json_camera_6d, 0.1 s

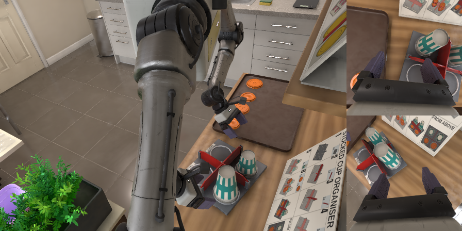R 90 230 773, 75 33 57, 30 60 -74, 78. L 272 53 1072, 64 76 11, -59 57 -57, 87. Base. Camera 896, -11 -75 -65
{"right": {"position": [0.090, 0.230, 0.773], "rotation": [0.591, -0.726, -0.350, 0.301, 0.602, -0.740], "gripper": 0.078}, "left": {"position": [0.272, 0.053, 1.072], "rotation": [0.500, -0.296, -0.814, -0.588, 0.573, -0.570], "gripper": 0.087}, "base": [0.000, 0.000, 0.000]}

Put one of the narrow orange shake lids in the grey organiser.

{"right": {"position": [0.090, 0.230, 0.772], "rotation": [0.591, -0.726, -0.350, 0.301, 0.602, -0.740], "gripper": 0.078}, "left": {"position": [0.273, 0.033, 1.123], "rotation": [0.525, -0.295, -0.798, -0.559, 0.588, -0.585], "gripper": 0.087}, "base": [0.000, 0.000, 0.000]}
